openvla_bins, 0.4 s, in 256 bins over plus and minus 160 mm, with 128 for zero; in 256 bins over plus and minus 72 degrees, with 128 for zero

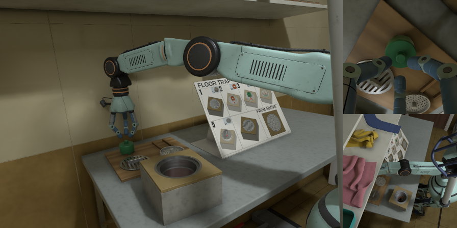R -176 75 860, 6 97 25, 81 -19 56, 26, tips 0 -21 147, 18 10 146, -18 11 147. Base. Camera 369, -6 -97 -25

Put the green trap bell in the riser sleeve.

127 143 133 128 128 128 42 128 130 128 126 127 128 130 127 128 128 128 128
